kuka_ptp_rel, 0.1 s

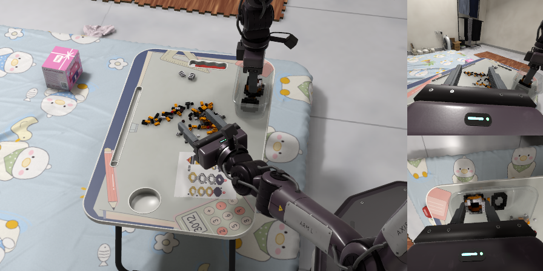R joints 75 61 -111 81 -55 -2 110, 447 -410 397, 0 0 -100, 0 100 0, 43. L joints 20 8 -59 68 8 11 23, 551 -160 487, 67 -74 -5, -74 -67 -1, 62. Torso joints 395. Camera 340 879 1568, 13 -67 -73, -99 -16 -2

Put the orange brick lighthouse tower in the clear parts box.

R: GRIP(57.8)
